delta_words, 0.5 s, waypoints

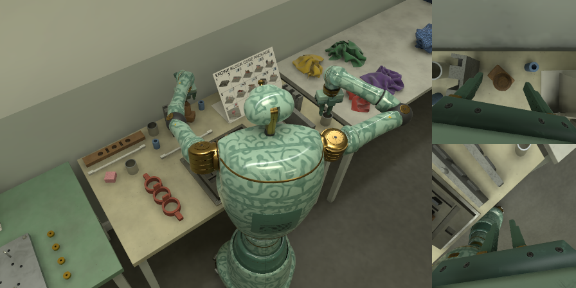R 451 1112 1132, -1 100 0, 100 1 9, 24. L -222 1262 1416, -12 94 32, 93 0 36, 88. Base. Camera 2221, -3 76 65, 100 4 0

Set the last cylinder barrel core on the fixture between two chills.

L down 63 near 1 B500500500
